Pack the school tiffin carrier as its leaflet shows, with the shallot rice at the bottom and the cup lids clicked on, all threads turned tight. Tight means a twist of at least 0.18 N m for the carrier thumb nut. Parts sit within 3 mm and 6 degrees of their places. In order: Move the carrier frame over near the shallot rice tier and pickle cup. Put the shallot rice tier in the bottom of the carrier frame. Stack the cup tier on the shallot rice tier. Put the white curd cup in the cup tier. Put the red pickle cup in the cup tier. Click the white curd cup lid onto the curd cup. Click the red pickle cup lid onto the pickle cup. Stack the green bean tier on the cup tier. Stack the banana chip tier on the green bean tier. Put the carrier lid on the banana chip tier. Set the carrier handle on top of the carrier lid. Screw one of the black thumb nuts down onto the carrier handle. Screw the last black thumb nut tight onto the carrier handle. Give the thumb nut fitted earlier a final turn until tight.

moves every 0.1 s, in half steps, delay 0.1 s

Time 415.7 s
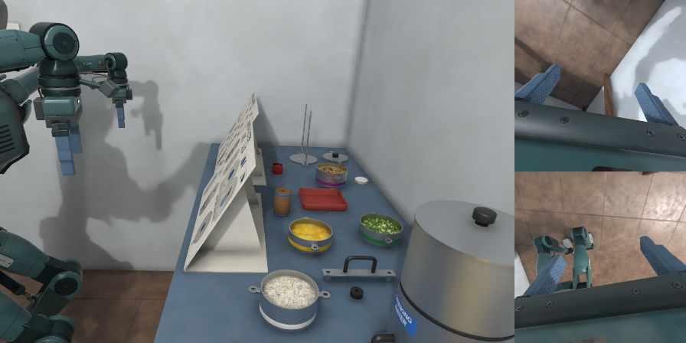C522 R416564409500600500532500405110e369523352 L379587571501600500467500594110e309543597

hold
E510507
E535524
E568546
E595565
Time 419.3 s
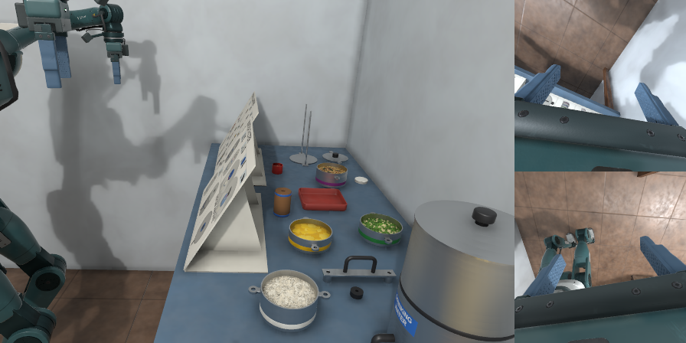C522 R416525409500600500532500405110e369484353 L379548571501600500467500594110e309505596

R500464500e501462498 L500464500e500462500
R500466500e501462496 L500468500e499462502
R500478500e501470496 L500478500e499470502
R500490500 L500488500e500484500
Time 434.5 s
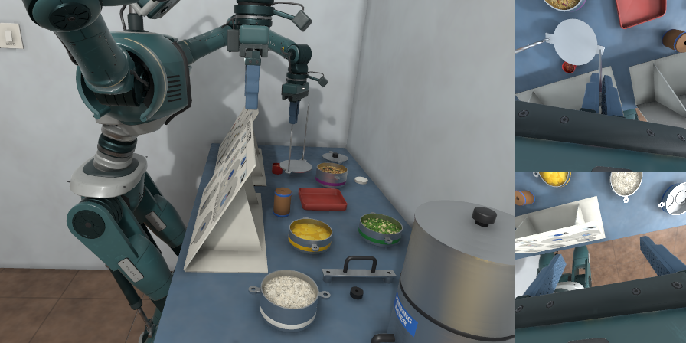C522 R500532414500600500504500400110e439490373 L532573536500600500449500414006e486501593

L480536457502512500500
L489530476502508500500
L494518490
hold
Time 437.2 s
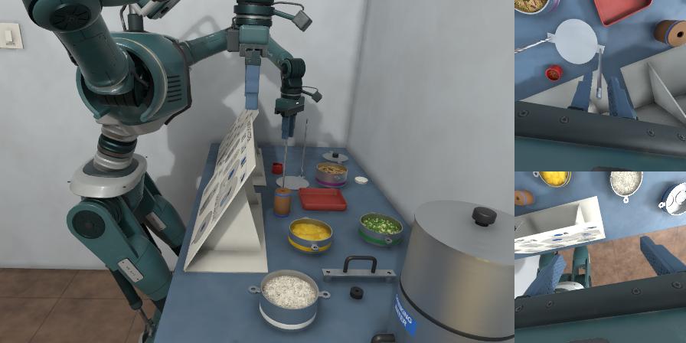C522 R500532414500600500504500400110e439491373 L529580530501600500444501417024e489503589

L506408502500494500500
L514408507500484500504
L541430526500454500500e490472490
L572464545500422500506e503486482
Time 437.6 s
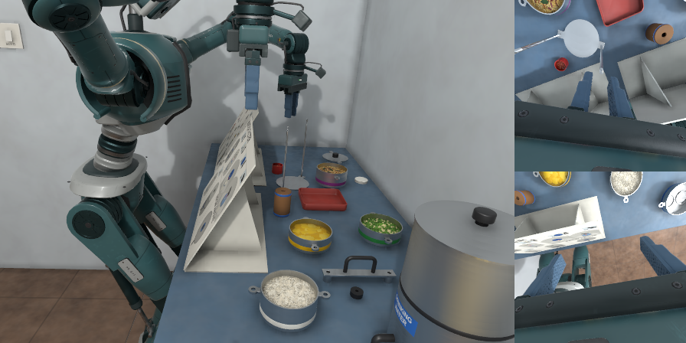C522 R500532414500600500504500400110e439491373 L532559531501600500452501412028e485495589

L584496552500406500500e515504479
L580520547500402500503e521514477
L564544539500402500500
L549562530500402498504
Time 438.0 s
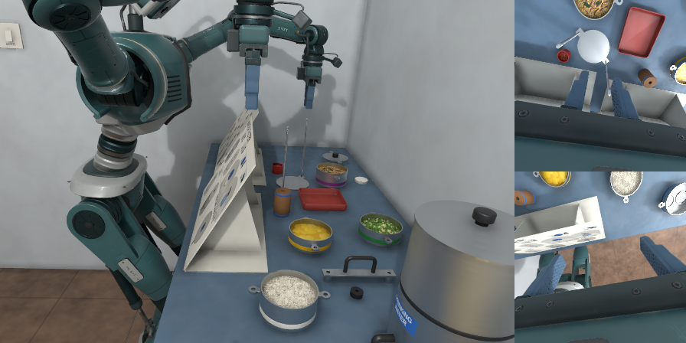C522 R500532414500600500504500400110e439490373 L547558541500600500511500401034e487496586

L539576524502400498500
L533580519502400498503e522544489
L529582517500402498500e522550493
L525586515500406498500e520556497
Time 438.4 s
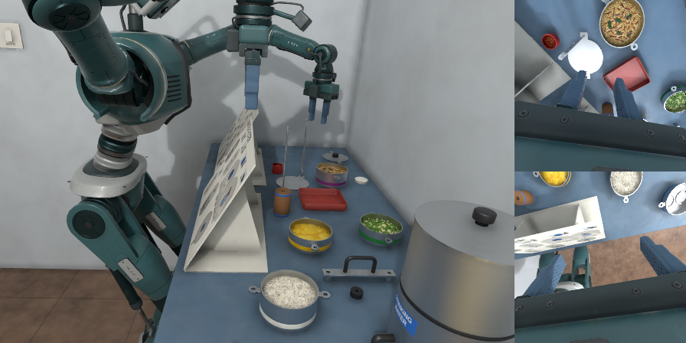C522 R500532414500600500504500400110e439491373 L556573546500600500575501434041e492503583

L521584513500416498500e518552495
L518578511500428498503
L514562509500446498500
L510544506500466500500
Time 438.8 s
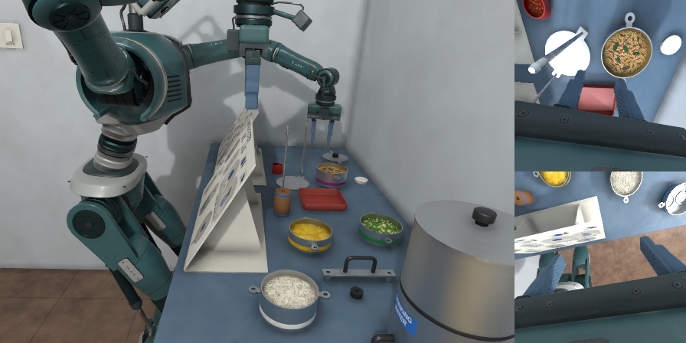C522 R500532414500600500504500400110e439490373 L561591549500600500600500492044e496514581

L506526504500482500500e504520496
Le502510500
hold
hold
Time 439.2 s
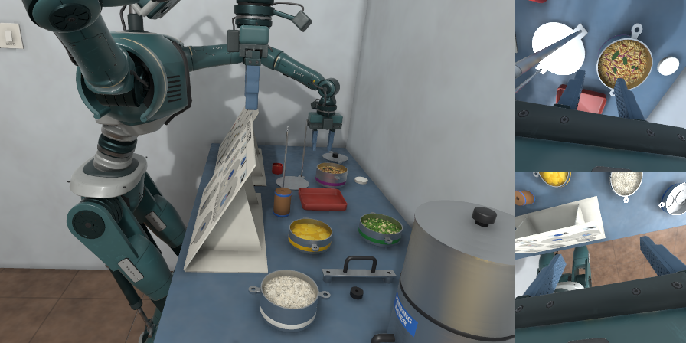C522 R500532414500600500504500400110e439491373 L562597550500600500600500508044e498519580

L498522500500500500489
L496548502500500500476
L494570502
L494576502
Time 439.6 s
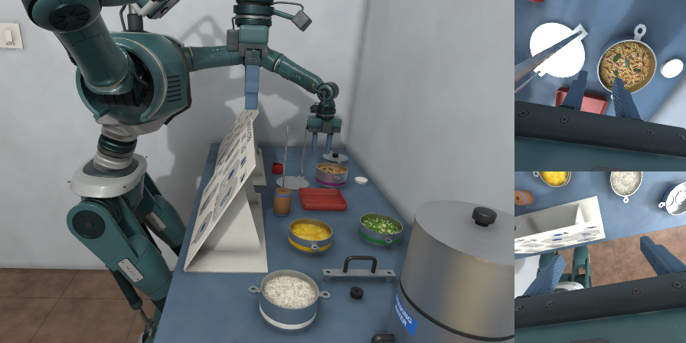C522 R500532414500600500504500400110e439491373 L562604550500600500600500508028e498523579

L496568500
L498548500
L500524500
hold
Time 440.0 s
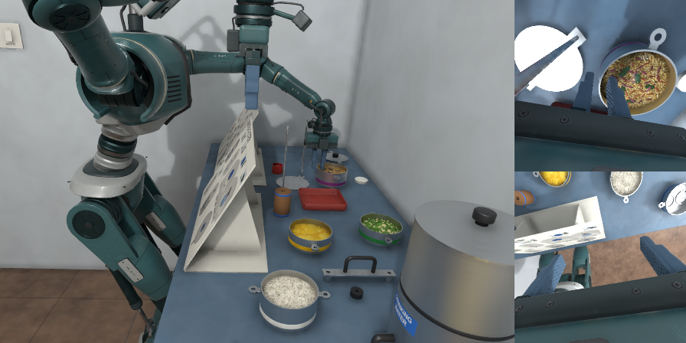C522 R500532414500600500504500400110e439491373 L561616550500600500600500508020e499529578

hold
hold
L500500500500502500480
hold
hold
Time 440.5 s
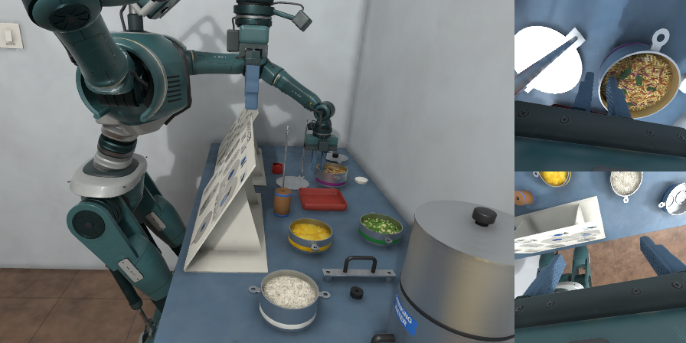C522 R500532414500600500504500400110e439491373 L561617550500600500600500508016e499530578

hold
hold
hold
L500488500
L500466500
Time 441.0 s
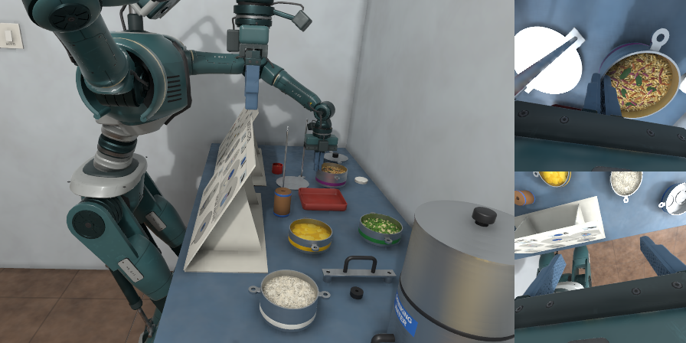C522 R500532414500600500504500400110e439491373 L561617550500600500600500508003e499530578

L502436498
L502410498
L500400500500498498500
L500398500
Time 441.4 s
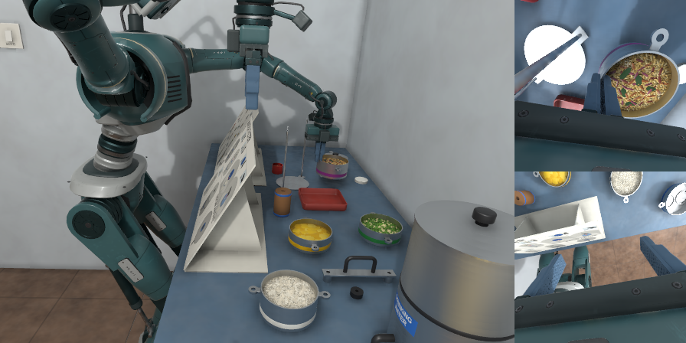C522 R500532414500600500504500400110e439491373 L561605550499600500600501507003e498523580

L492396494500510500500
L479390485500530500500
L467388481500548498500
L461386478500562498500
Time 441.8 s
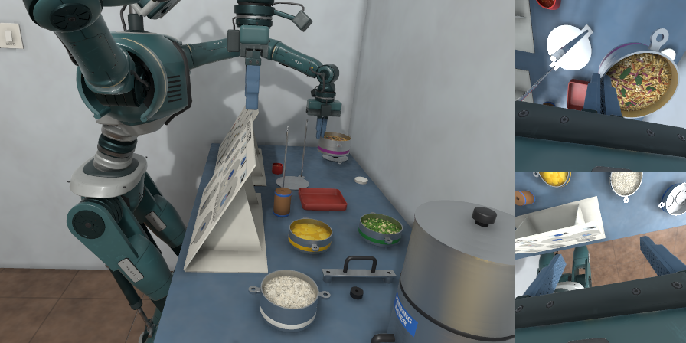C522 R500532414500600500504500400110e439491373 L558580548499600500600501493003e493507584

L461392478500564500500
L465406478500556500500
L471430481500542500500
L475458485500526500500
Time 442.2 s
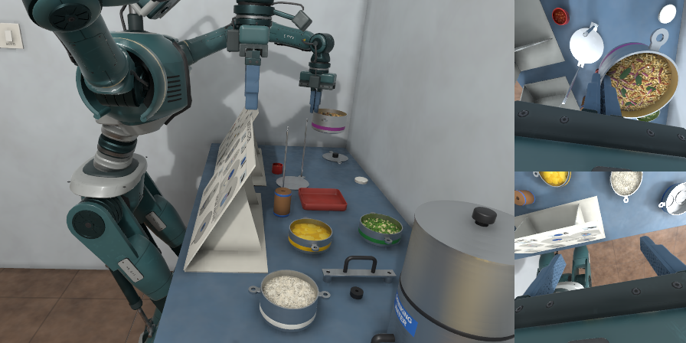C522 R500532414500600500504500400110e439491373 L550560545500600501589500455003e489500587

L484482491500514500500
L494494496
hold
L500498500498500498500
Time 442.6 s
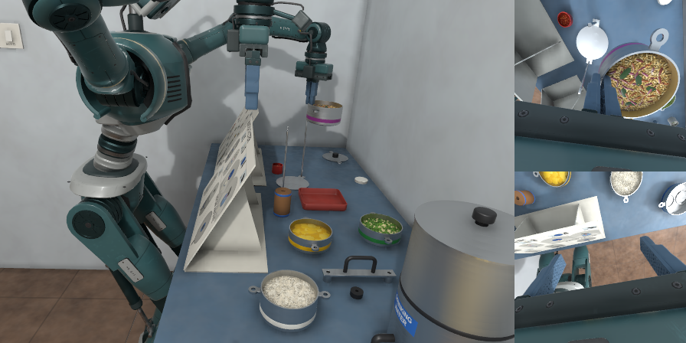C522 R500532414500600500504500400110e439491373 L547555542499600501583501444003e488497587

hold
hold
L482498509498500498500
L459498520
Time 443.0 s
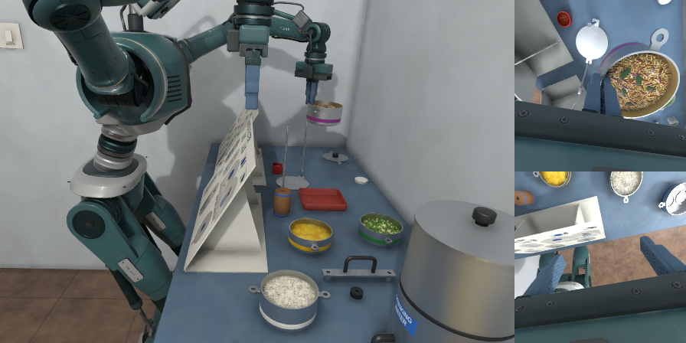C522 R500532414500600500504500400110e439491373 L545555543500600501583500444003e486497589

L439496533498498496500e453486558
L428500539496498496500e445488566
L432518537
L447538530498500498500
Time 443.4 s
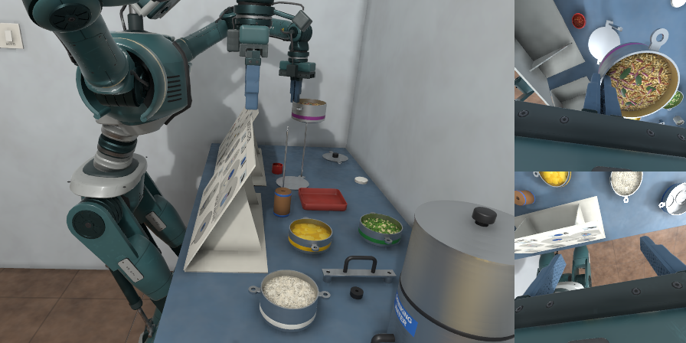C522 R500532414500600500504500400110e439490373 L531557551502600499583497444003e476496602

L469552515
L490554504
L500544500
L500530500
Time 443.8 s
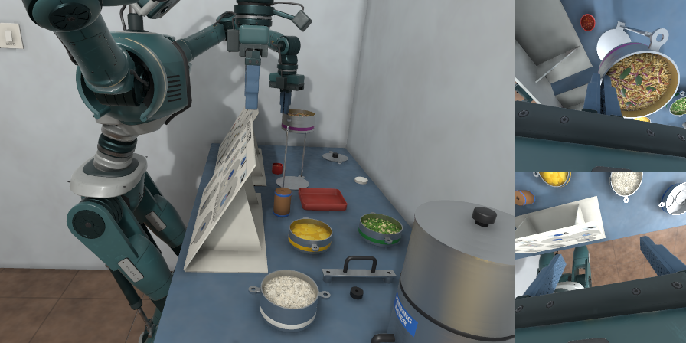C522 R500532414500600500504500400110e439490373 L527567553502600499583498444003e474499606

L500524500
L500520500
L500510500
hold
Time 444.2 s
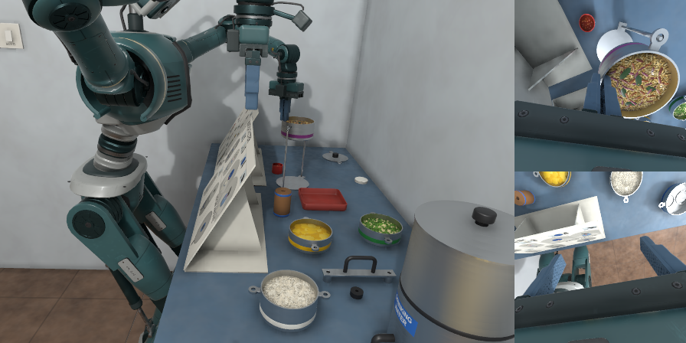C522 R500532414500600500504500400110e439490373 L527573553502600499583498444003e476502606

hold
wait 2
L500520500
L500546500
L500570500
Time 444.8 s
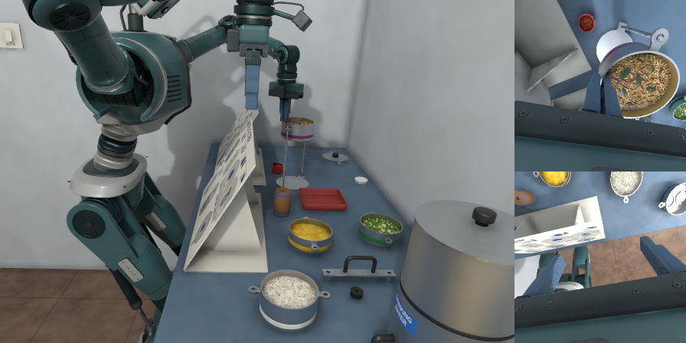C522 R500532414500600500504500400110e439490373 L527576553503600499583497445003e477504606

L500582500e520528491
L500592500e522536491
L500594500e520556499
L498592500e520560497
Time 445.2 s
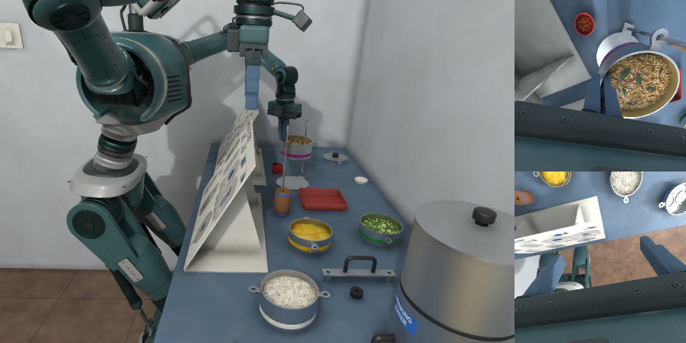C522 R500532414500600500504500400110e439491373 L528595553502600499583498445003e481513605

L498584500
L500564500
L500546500
L500532500
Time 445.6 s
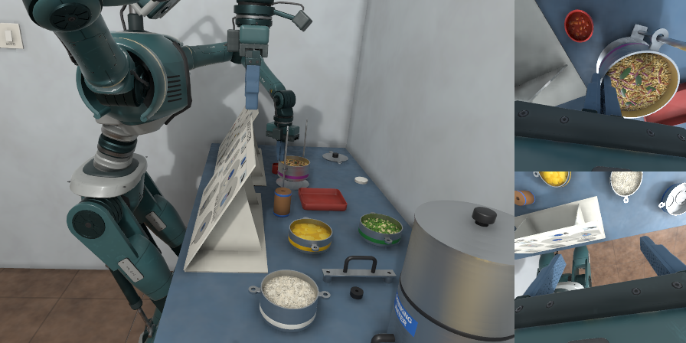C522 R500532414500600500504500400110e439491373 L528612553502600499583497445003e484521604

L500522500
L500510498500500500500
hold
hold
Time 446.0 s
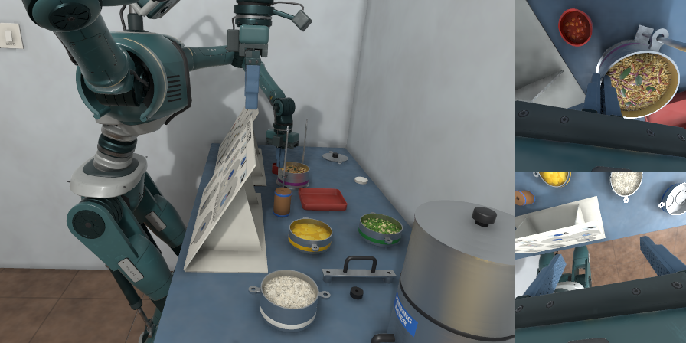C522 R500532414500600500504500400110e439490373 L528615553502600499583498445003e485523603

hold
E492500
E471499
E440497
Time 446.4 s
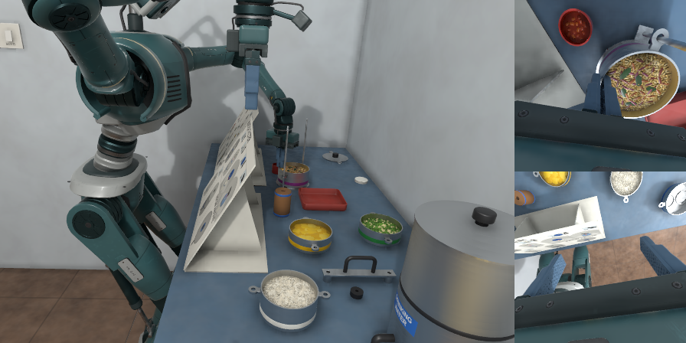C522 R500532414500600500504500400110e439491373 L528615553502600499583498445003e485523603

E407495
E379494
E361494
E356494
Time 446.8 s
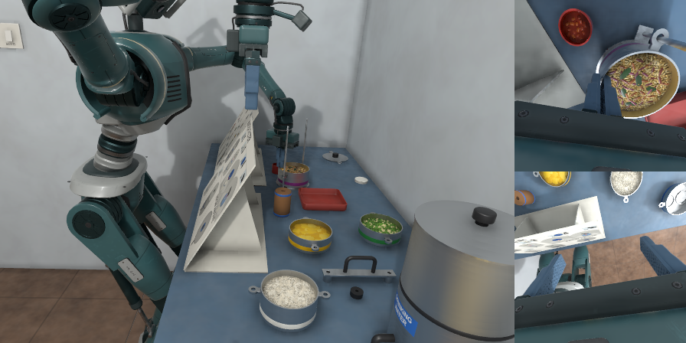C522 R500532414500600500504500400110e439491373 L528615553502600499583498445003e485523603

E365494
E387494
E418496
E453498
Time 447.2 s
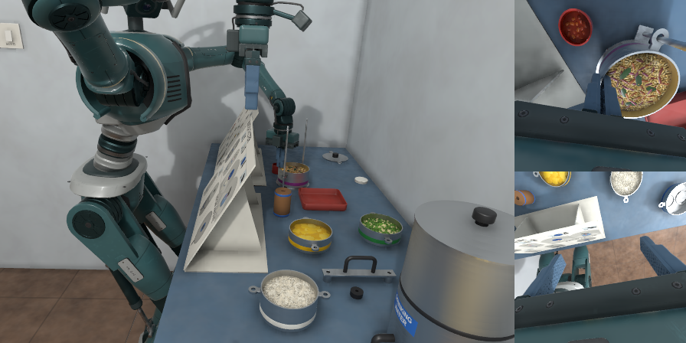C522 R500532414500600500504500400110e439491373 L528615553502600499583498445003e485523603

hold
hold
hold
hold
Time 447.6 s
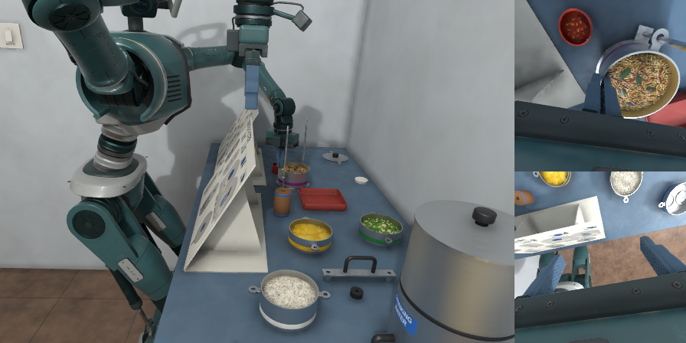C522 R500532414500600500504500400110e439491373 L528615553502600499583498445003e485523603

hold
hold
L500498500
hold
hold
hold
L500500500500500500515
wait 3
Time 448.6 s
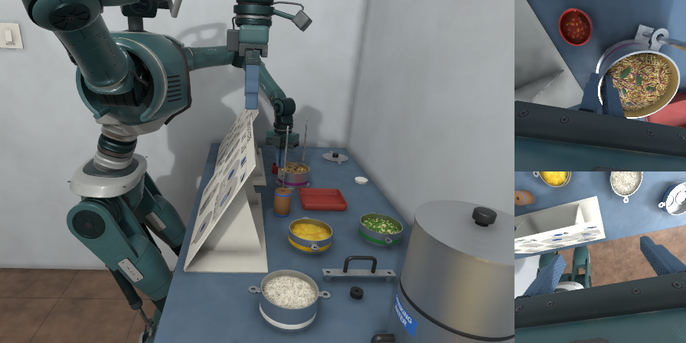C522 R500532414500600500504500400110e439491373 L528615553502600499583498445012e485523603

R499502497500502500500 L500498500
R496512482500518500500 L500480500
R492524466500538500494 L500458500
R489532450500558500500 L498436499
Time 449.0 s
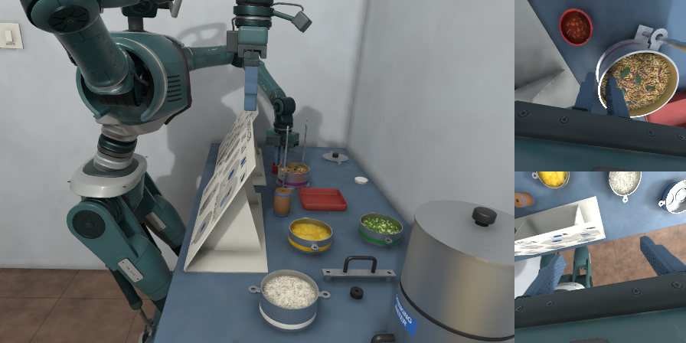C522 R500533413500600500498500400110e438492373 L528614553502600499583498445018e485522603

R487538442500572500491 L501420498
R487542438500584500500 L501412498
R485544437500592500495 L500410500
R487540442500592500500e469552485 L497410505e479458509
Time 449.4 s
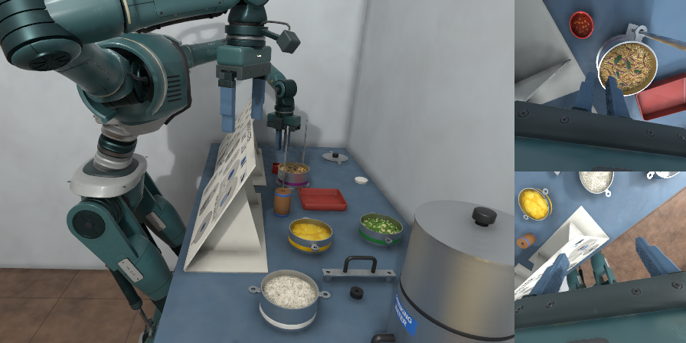C522 R497542399500600500441500419093e432510365 L528595552502600499583498444018e480513606

R487536449499588502500e450484506 L497408510e476458510
R487534449497590501495e443452516 L494402515501500503500e474462509
R487536446499596502500e451456518 L492392518e472462509
R489538443500600500494 L495392518501500503500
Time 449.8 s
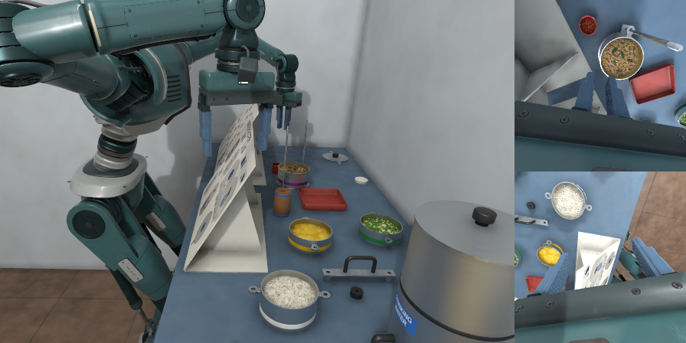C522 R494549390500600500406500465087e424507366 L527577555502600499583498444018e476506608

R488538445500602500500 L496404516
R488536447500602500495 L494426515501500503500
R490536448500602500500 L496448511
R489536446500604500494 L499468506
